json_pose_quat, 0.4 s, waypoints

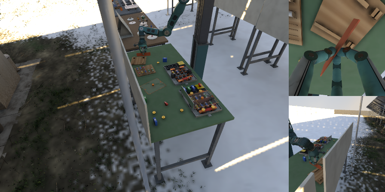R 490 1 949, 0 -1 -100, -5 -100 1, 0, tips 0 -11 153, 6 4 151, -6 4 152. Base. Camera 408 1679 1890, 6 -72 -69, -100 1 -9
{"arm": {"position": [0.490, 0.001, 0.949], "rotation": [0.004, 1.000, -0.023, 0.001], "gripper": 0.000, "thumb": [0.000, -0.011, 0.153], "index": [0.006, 0.004, 0.151], "middle": [-0.006, 0.004, 0.152]}, "base": [0.000, 0.000, 0.000]}

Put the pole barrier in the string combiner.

{"arm": {"position": [0.377, 0.106, 0.953], "rotation": [0.000, 1.000, 0.024, -0.001], "thumb": [0.000, 0.005, 0.145], "index": [-0.008, -0.005, 0.142], "middle": [0.008, -0.005, 0.142]}}
